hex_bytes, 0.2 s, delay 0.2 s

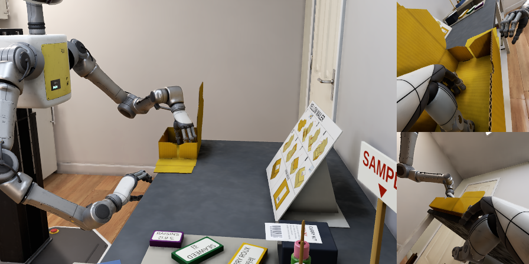R -213 580 1366, 51 44 74, 25 -90 36, 49, tips 13 18 134, 24 83 136, 6 83 135, -11 83 131. L -72 497 1654, 1 100 -1, -51 1 86, 66, tips 12 -9 134, 25 -92 136, 6 -92 135, -11 -93 131. Base. Camera 1275, 0 26 97, 100 1 0

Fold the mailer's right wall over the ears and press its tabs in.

7FC8EC7AE8087D98158798008008008008008008008008008008008008008008008008008005C4800800800800800800800800800800800800800800800
